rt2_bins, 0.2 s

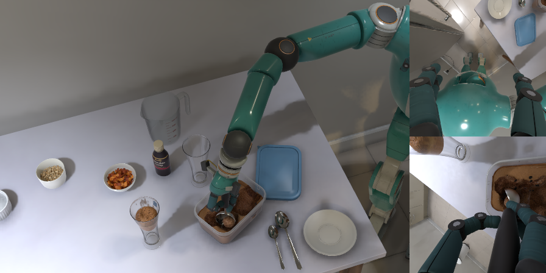R 725 -438 913, 41 -12 -91, -88 21 -42, 16, tips 0 25 115, 12 58 145, -12 58 146. L 305 -31 1230, -1 0 -100, 0 -100 0, 126, tips 0 75 145, 12 -74 147, -12 -74 147. Camera 1497 54 2443, -51 -33 -79, -47 88 -6

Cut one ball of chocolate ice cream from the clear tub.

0 130 128 124 128 128 128 253 128 128 128 128 128 128 128 128 128 128 128 128 128 128 128 0 128 128 128 128 128 128 128 128 128
